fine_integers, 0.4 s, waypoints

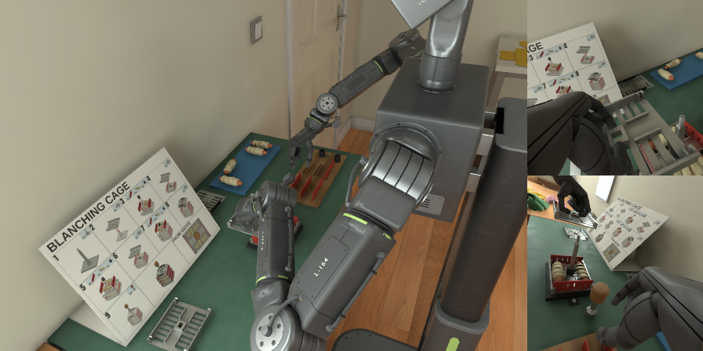R 400 -200 132, -15 33 -93, 69 71 14, 20, tips 12 17 104, 13 62 106, 5 36 62, -8 34 56, -18 33 50. L 399 95 161, 0 -42 -91, -100 -1 0, 9, tips 15 -23 91, 15 -53 92, 5 -37 53, -8 -36 47, -18 -35 43. Base. Camera 15 759 855, 38 -71 -59, -90 -44 -5
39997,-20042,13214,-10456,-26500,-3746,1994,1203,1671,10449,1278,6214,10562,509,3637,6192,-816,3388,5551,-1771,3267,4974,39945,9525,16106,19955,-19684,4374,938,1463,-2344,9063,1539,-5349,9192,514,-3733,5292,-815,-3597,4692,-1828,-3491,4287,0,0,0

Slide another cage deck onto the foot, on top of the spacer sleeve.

40001,-20101,13194,-10458,-26504,-3747,1990,1217,1620,10450,1270,6242,10541,480,3657,6170,-817,3390,5551,-1751,3268,4973,39731,-100,14647,20098,-19515,4409,0,1541,-3090,8755,1660,-4518,8781,512,-3754,5354,-821,-3612,4666,-1774,-3415,4350,-9,9,0
